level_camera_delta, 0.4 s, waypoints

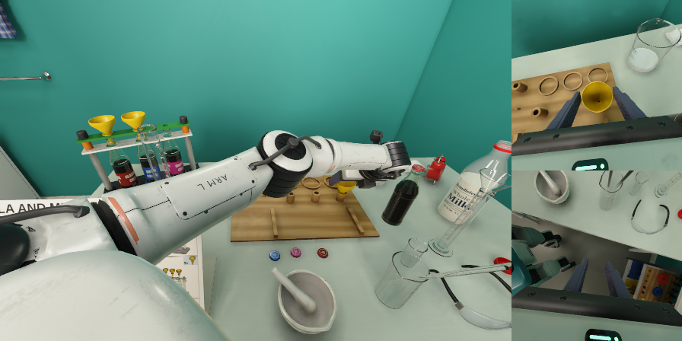R 350 338 1, -4 98 20, 98 0 18, 42. L 302 446 568, 0 77 64, 100 1 -1, 78. Base. Head 44 35. Camera 534, 0 57 82, 100 0 0

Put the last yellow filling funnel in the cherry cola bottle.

R500500500 L500501501500500500489 B500500500 E500500
